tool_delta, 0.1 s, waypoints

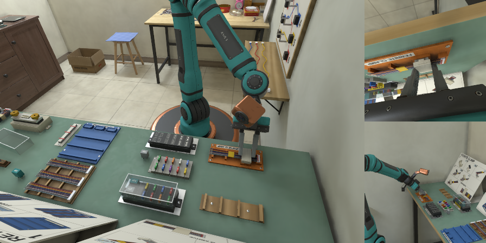R 189 527 442, -17 70 -70, 97 0 -23, 29. Camera 560, -3 66 75, 100 4 0

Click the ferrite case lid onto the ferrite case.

R505499505500500500490
